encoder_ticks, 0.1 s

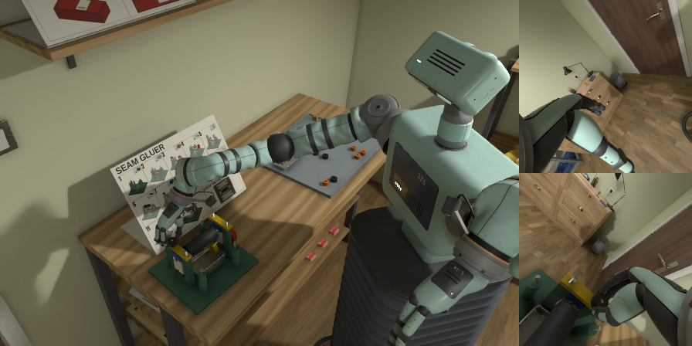R joints 62 30 -32 59 76 -75 17, 660 -161 157, -1 0 -100, 87 50 -1, 18, tips 12 25 104, 20 55 105, 6 55 105. L joints 116 119 -70 128 137 -115 92, 318 391 476, 0 0 -100, -94 -34 0, 81, tips 13 10 103, 18 -89 104, 3 -90 105. Torso joints 308. Base. Camera 608 659 992, -18 -77 -61, -97 23 0
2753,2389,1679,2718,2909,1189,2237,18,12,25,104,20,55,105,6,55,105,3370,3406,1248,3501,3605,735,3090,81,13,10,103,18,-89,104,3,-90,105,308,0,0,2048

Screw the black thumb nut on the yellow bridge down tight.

2745,2381,1640,2793,2732,1122,2644,3,15,43,98,18,46,102,4,45,101,3370,3405,1248,3501,3604,735,3091,81,13,10,103,18,-89,104,3,-90,105,308,0,0,2048
